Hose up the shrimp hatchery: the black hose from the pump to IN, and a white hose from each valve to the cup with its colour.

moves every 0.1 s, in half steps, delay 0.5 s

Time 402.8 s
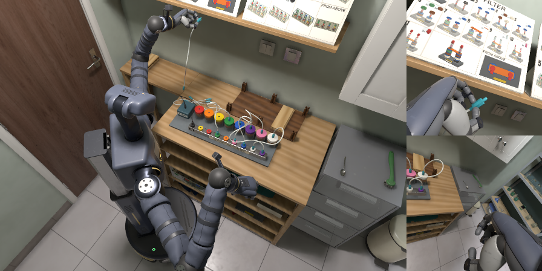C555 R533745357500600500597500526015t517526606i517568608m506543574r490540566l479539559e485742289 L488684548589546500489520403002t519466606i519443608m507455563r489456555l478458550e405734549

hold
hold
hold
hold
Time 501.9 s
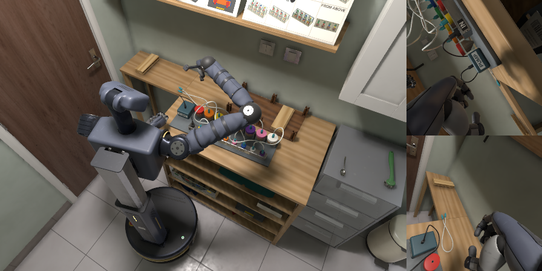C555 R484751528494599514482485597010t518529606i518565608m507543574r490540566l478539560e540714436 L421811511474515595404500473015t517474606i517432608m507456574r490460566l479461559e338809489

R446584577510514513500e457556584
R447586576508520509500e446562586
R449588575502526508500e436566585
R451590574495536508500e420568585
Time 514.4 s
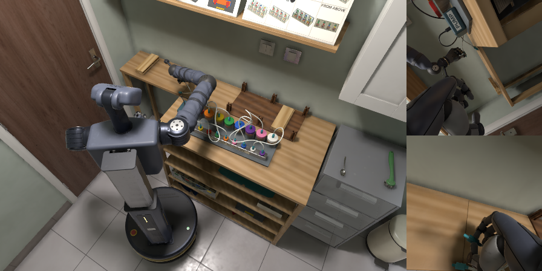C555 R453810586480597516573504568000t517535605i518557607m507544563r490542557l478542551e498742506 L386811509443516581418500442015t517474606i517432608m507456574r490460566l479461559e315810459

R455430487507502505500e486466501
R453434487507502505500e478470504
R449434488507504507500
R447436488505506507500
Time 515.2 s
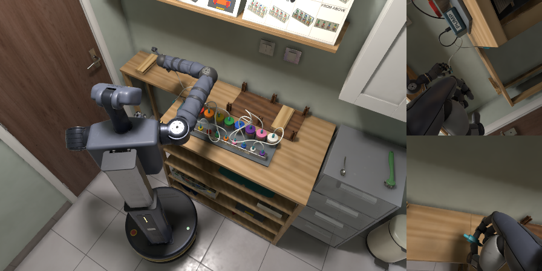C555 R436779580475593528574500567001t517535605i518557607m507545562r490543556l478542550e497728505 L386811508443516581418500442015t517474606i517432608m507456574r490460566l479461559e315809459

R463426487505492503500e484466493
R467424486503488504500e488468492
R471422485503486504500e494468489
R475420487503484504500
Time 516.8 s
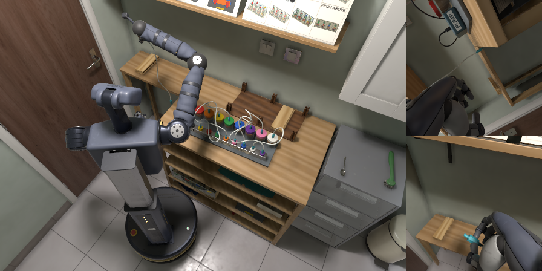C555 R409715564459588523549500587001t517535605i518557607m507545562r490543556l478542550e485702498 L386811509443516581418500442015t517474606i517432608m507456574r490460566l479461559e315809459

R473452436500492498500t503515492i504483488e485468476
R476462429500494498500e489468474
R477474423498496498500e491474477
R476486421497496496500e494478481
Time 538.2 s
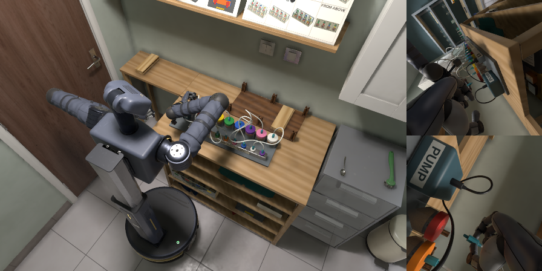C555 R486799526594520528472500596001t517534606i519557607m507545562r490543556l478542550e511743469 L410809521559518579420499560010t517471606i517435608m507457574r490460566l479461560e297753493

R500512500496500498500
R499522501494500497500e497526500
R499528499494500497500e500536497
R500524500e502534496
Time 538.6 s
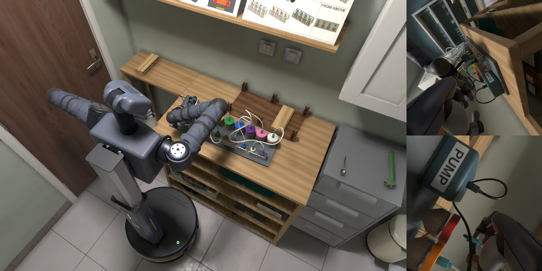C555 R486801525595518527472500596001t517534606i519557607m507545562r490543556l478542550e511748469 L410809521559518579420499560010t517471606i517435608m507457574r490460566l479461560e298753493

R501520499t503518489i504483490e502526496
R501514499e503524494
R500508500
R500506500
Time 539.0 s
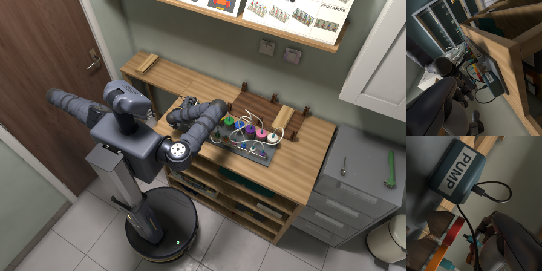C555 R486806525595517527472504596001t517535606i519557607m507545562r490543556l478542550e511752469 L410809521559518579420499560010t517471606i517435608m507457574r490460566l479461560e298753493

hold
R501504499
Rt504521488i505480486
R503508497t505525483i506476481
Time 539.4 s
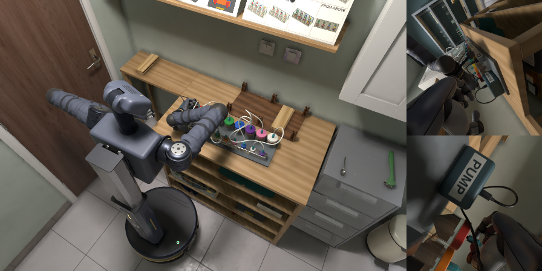C555 R485808526595517527472504596001t517535605i518557608m507545562r490543556l478542550e511756468 L410809521559517579420499560010t517471606i517435608m507457574r490460566l479461560e298753493

R504514496i506475481e504522493
R504518496t505526482e509530489
R506518495e509526489
R506520495e507522490
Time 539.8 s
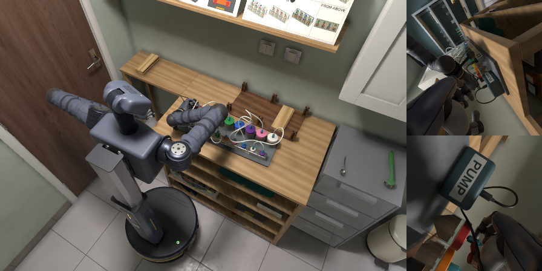C555 R485808526595517527472504596001t517535605i518557608m507545562r490543556l478542550e511756468 L410809521559517579420499560010t517471606i517435608m507457574r490460566l479461560e298753493

R506524495e505526490
R507526493e506528489
R509522495e505524490
R507524496497500500500
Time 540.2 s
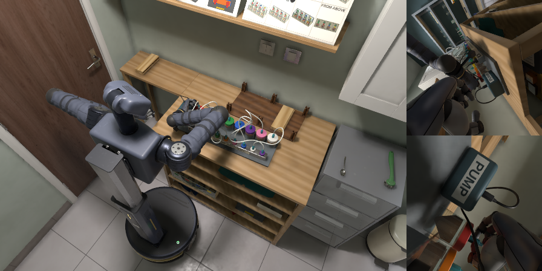C555 R486809525595517527472503596000t515537605i518558608m507545562r490543556l478542550e513760466 L410809521559517579420500560010t517471606i517435608m507457574r490460566l479461560e298753493

R507522496
hold
hold
R503510497497500500500t507523485i506476482m500500501r500499501l500499501
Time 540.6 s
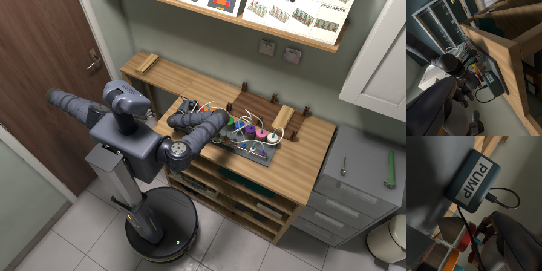C555 R486810525595517527472502596000t515537605i518558608m507545562r490543556l478542550e514764464 L410809521559517579420500560010t517471606i517435608m507457574r490460566l479461560e298753493

R500502500500500500500t505512493i503487491m500499505r500498503l501498503e502512496
R500502500t503497500i500501498m500497508r500499505l501498506
R499500496t502493501i499507499m500499507r500499505
R489490491500500500500t502492502i499508500m500500506e500508497
R476474484501500501500t502493501i499507500m500501504r500500502l500500502e497506500
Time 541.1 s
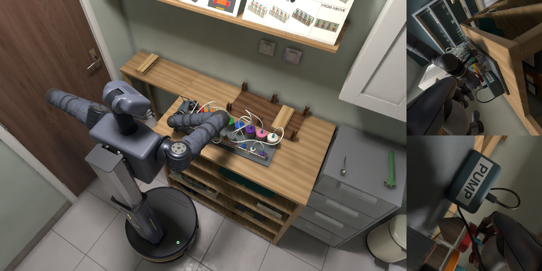C555 R486811525595517527472501596000t515537605i518558608m507545562r490543556l478542551e514765464 L410809521559517579420500560010t517471606i517435608m507457574r490460566l479461560e298753493

R470464477i500502500r500500502
R465460475503500500500t501498500i500499500r500500502l500500502
R464466479t499501500r500500502
R461476482500498500500t499502500e482522504
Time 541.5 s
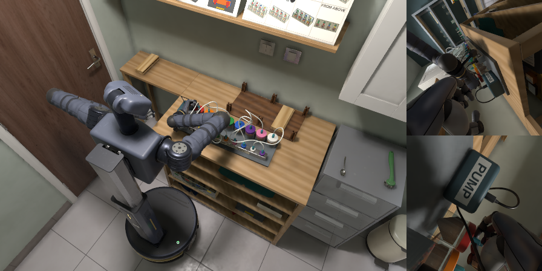C555 R485810525595517527472501596008t517530606i518564607m507543571r490541562l479540556e514767463 L411809521559518579420499560010t517471606i517435608m507457574r490460566l479461560e298753493

R459482483500496500500r500499501l501500501e486576480
R454488483500494500500r500499501e478598471
R452492479501492499500l500499501e471584475
R447492476501490499500e467564482
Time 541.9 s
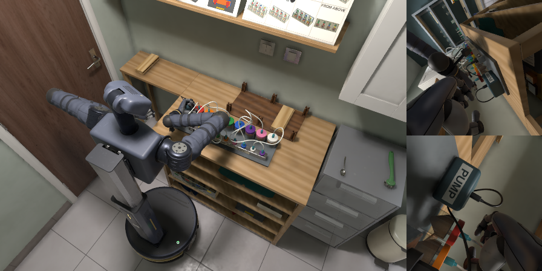C555 R479803520594518527472499596013t518526607i517566608m507544574r490541564l478540558e512766465 L411809521559517579420499560010t517471606i517435608m507457574r490460566l479461560e297753493

R447496473501488499500e469554485
R454498475500488497500e474544487
R468500478500492500500e481532488
R485500487500496500500e490516493
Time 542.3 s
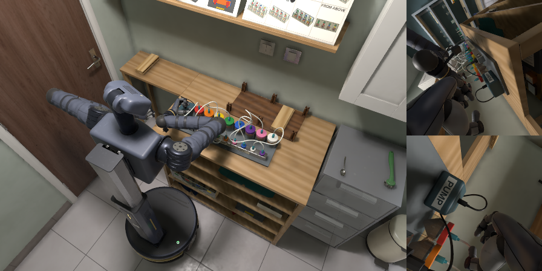C555 R469799517593519531469500595011t517529607i517565608m507544574r490541565l479540559e507782461 L411809521559518579420499560010t517471606i517435608m507457574r490460566l479461560e297753493

hold
hold
hold
hold
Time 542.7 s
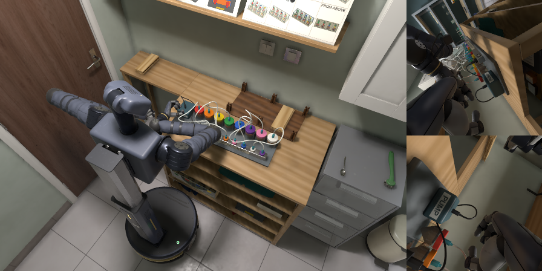C555 R459798512591518538461500592011t517529606i517565608m507544574r490540566l478539560e502792458 L410809521559518579420500560010t517471606i517435608m507457574r490460566l479461560e297753493

hold
hold
hold
R500502500
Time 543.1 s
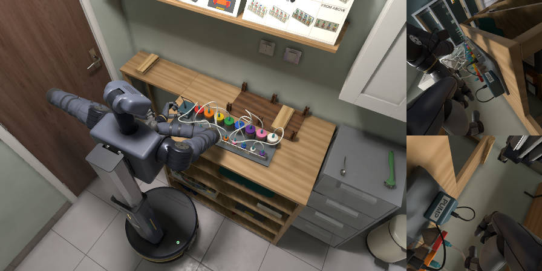C555 R458798511590518539460500592011t517529606i517565608m507544574r490540566l478539560e501793458 L410809521559518579420499560010t517471606i517435608m507457574r490460566l479461560e298753493

R500500500
R503490503497498508500e505510490
R505476509494494517500e506516483
R508460514488492525500e509510486
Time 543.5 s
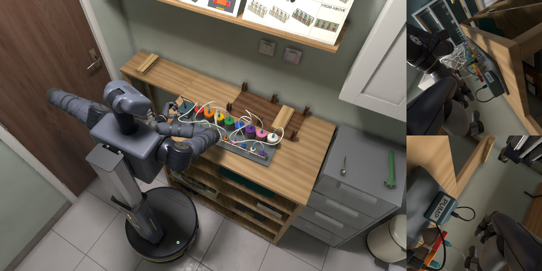C555 R458798511590518539460500592011t517529606i517565608m507544574r490540566l478539560e501793458 L410809521559518579420499560010t517471606i517435608m507457574r490460566l479461560e298753493

R511448517485492531500e510496496
R511438520482494536500e511482509
R512432522480494540500e507474516
R514428520479498545500e497476523
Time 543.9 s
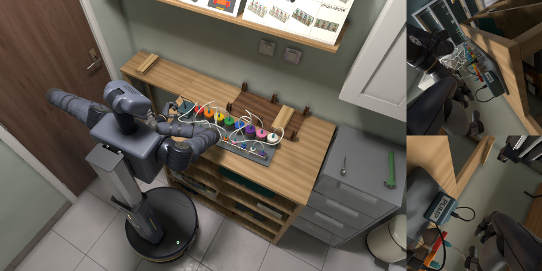C555 R458797512588524540459499591011t517529606i517565608m507544574r490540566l478539560e502794456 L410809521559518579420500560010t517471606i517435608m507457574r490460566l479461560e297753493

R516428520478504543500e492466529
R519428518480510540500e495450535
R519426515483516541500e523414536
R521428508486524538500e550378530
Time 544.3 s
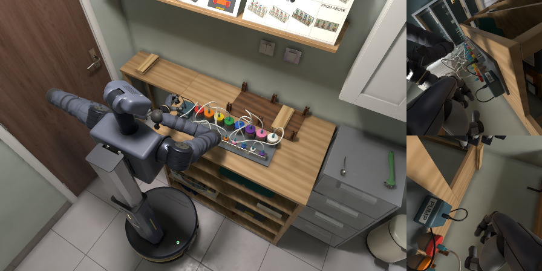C555 R460785516577551539454500589011t517529606i517565608m507544574r490540566l478539560e504791457 L410809521559517579420499560010t517471606i517435608m507457574r490460566l479461560e298753493

R524426502488530534500e558368517
R526430495489534532500e548376504
R524430494493538531500e535386497
R524432494496540528500e531398490
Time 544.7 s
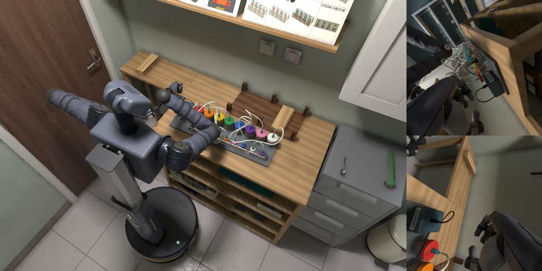C555 R463771519558577526460499592011t517529606i517565608m507544574r490540566l478539560e504780464 L410809521559517579420500560010t517471606i517435608m507457574r490460566l479461560e298753493

R524434491498540527500e527406482
R526436489499540525500e523414478
R526436489501540524500e518416475
R524440488504540521500e515422472
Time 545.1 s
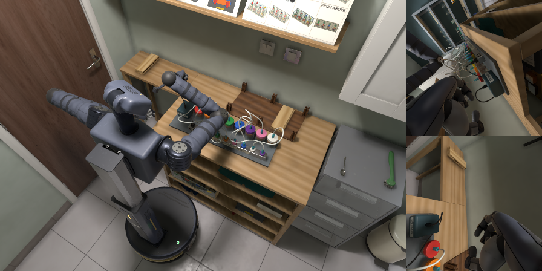C555 R467758518544589509480500598011t517529606i517565608m507544574r490540566l478539560e515753466 L411809521559517579420499560010t517471606i517435608m507457574r490460566l479461560e298753493

R522446488504536518500e511434473
R516458491504528513500e508448476
R513470493503522509500e506460480
R507484496501512504500e503472486 L500500500
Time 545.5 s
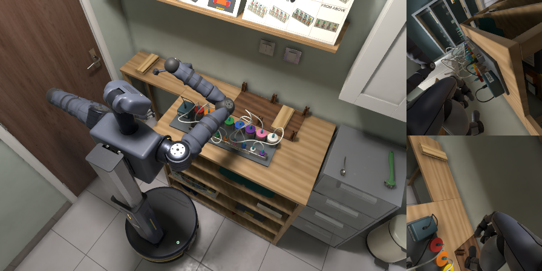C555 R472743516525597497514500599011t517529606i517565608m507544574r490540566l478539560e520734461 L410809521559518579420499560010t517471606i517435608m507457574r490460566l479461560e298753493

hold
R500500500500500500500
hold
hold
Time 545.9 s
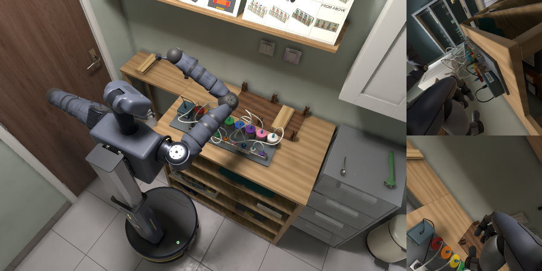C555 R475734514514599495534500594011t517529606i517565608m507544574r490540566l478539560e522722456 L410809521559517579420499560010t517471606i517435608m507457574r490460566l479461560e297753493

hold
hold
hold
hold
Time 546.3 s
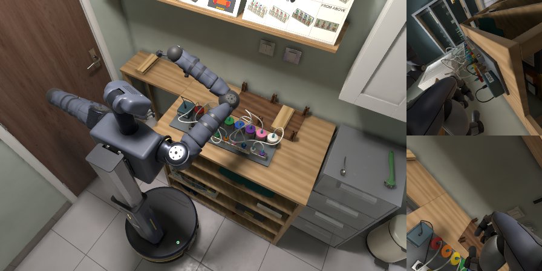C555 R475733513513599495537500593011t517529606i517565608m507544574r490540566l478539560e522721455 L410809521559518579420499560010t517471606i517435608m507457574r490460566l479461560e297753493

hold
hold
hold
hold
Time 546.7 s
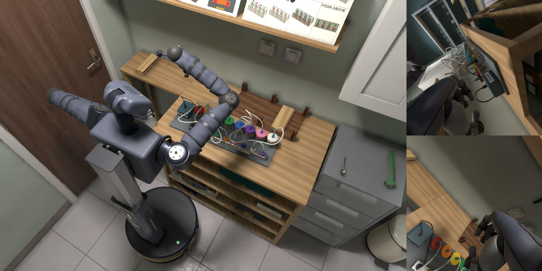C555 R475733513513599495537500593011t517529606i517565608m507544574r490540566l478539560e522721455 L410809521559518579420499560010t517471606i517435608m507457574r490460566l479461560e297753493

hold
hold
hold
hold
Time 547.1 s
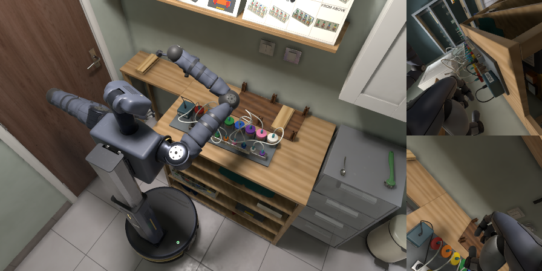C555 R475733513513599495537500593011t517529606i517565608m507544574r490540566l478539560e522721455 L410809521559518579420499560010t517471606i517435608m507457574r490460566l479461560e297753493

done
